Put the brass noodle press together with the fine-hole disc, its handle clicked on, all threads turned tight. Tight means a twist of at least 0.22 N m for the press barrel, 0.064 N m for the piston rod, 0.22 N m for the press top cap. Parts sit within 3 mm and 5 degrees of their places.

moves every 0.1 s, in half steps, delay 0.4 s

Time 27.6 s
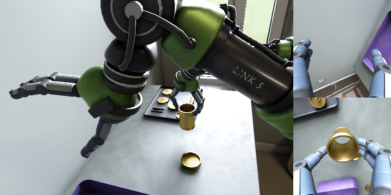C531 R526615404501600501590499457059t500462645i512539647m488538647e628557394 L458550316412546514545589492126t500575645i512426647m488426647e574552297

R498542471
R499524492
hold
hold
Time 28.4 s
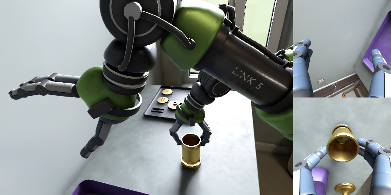C531 R524625375501600501600499497059t500462645i512539647m488538647e625556389 L458551316412546514545589492126t500575645i512426647m488426647e574552297

R504496503
hold
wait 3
R502498500
R502504500498500500500
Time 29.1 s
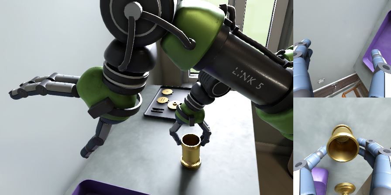C531 R524625375501600500600499497059t500462645i512539647m488538647e625556389 L458551316412546514545589492126t500575645i512426647m488426647e574552297

R502508500
R502510500
R502510500
R502510500
R502508500
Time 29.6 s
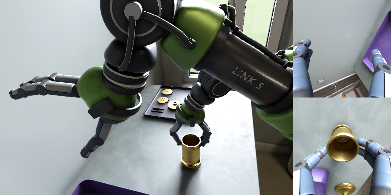C531 R524626375502600500600498497059t500462645i512539647m488538647e625556389 L458551316412546514545589492126t500575645i512426647m488426647e574552297

R502504500
R502496500
hold
hold
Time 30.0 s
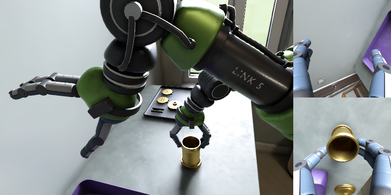C531 R524629375502600500600498497059t500462645i512539647m488538647e625556389 L458551316412546514545589492126t500575645i512426647m488426647e574552297

hold
hold
hold
R502500500498522500500
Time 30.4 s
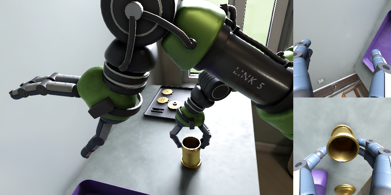C531 R524629375502600500600498497059t500462645i512539647m488538647e624556389 L458551316412546514545589492126t500575645i512426647m488426647e574552297

R502504502498548500500
R504504503498584500500
R504504503500610500500
R504504503500632498500
R504504503500644498500
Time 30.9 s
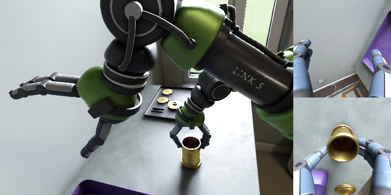C531 R524629375502600499600498495059t500462645i512539647m488538647e625556389 L458551316412546514545589492126t500575645i512426647m488426647e574552297

R504504503502650498500
R506504503502652498500
R506502501502652498500
R506502501500652498500
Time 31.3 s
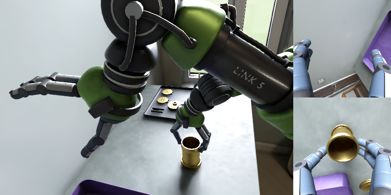C531 R524629376501600497584497445059t500462645i512539647m488538647e620554387 L458551316412546514545589492126t500575645i512426647m488426647e574552297

R506502501500654498500
R506502501499654496500
R506502501499654496500
R506502501499652496500
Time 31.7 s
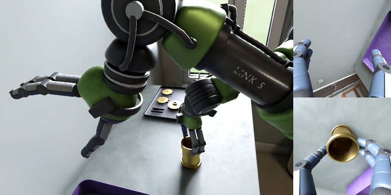C531 R524629376499600497517497401059t500462644i512539647m488538647e608549382 L458550316412546514545589492126t500575645i512426647m488426647e574552297

R508502501498652498500
R508502501498652498500
R508502501496654497500
R506502499496654497500
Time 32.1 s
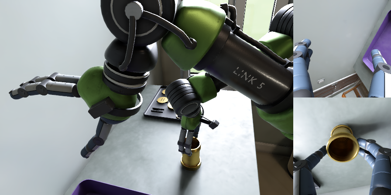C531 R524629375497600498438497422059t500462644i512539647m488538647e592539381 L458550316412546514545589492126t500575645i512426647m488426647e574552297

R506502499496654497500
R506502499496654499500
R506502501496654499500
R504502501496654499500
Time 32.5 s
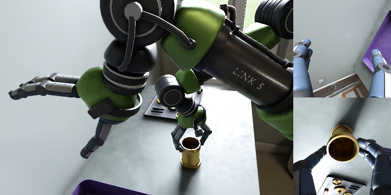C531 R524629375497600501400497493059t500462644i512539647m488538647e585533384 L458551315412546514545589492126t500575645i512426647m488426647e574552297

R504502501496652499500
R504502501498652500500
R504502501498654500500
R504502501498654500500
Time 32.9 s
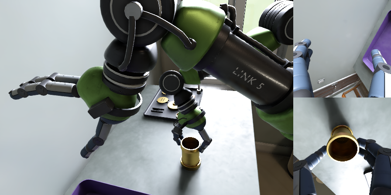C531 R524629375498600502429498570059t500462644i512539647m488538647e593540391 L458551316412546514545589492126t500575645i512426647m488426647e574552297

R504502501498652502500
R504502501498648502500
R504502501498640502500
R504502501498628502500
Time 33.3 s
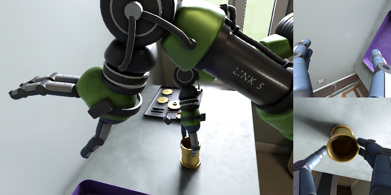C531 R524629375501600502504498600059t500462644i512538647m488538647e608549393 L458551316412546514545589492126t500575645i512426647m488426647e574552297

R502502498499596504500
R502502498499558504500
hold
hold
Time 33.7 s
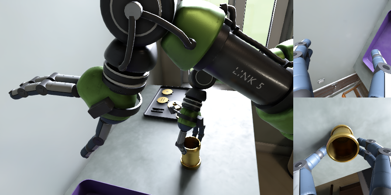C531 R524629375503600501576497565059t500462644i512539647m488538647e620554392 L458551316412546514545589492126t500575645i512426647m488426647e574552297

hold
hold
hold
R502500498t500522495i500480496m500480496
